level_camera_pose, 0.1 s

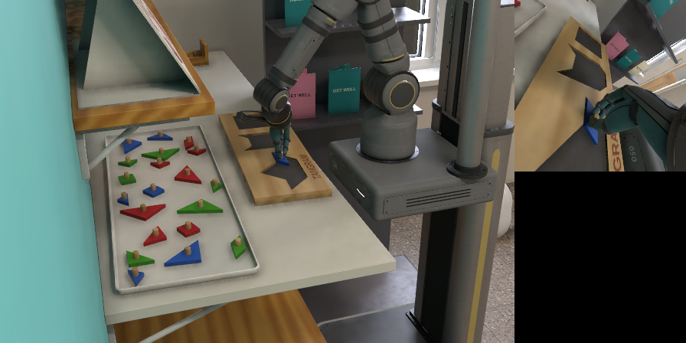R 37 698 1517, 0 100 -1, 32 1 95, 7, tips 13 31 105, 20 51 105, 5 50 105. Base. Camera 736, -1 44 90, 100 3 0
R509674629500600499532501595007t500500500i500500500m500500500 B500500500

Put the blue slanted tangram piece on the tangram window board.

R509675630500600499531501595003t500502499i500499500m500498499
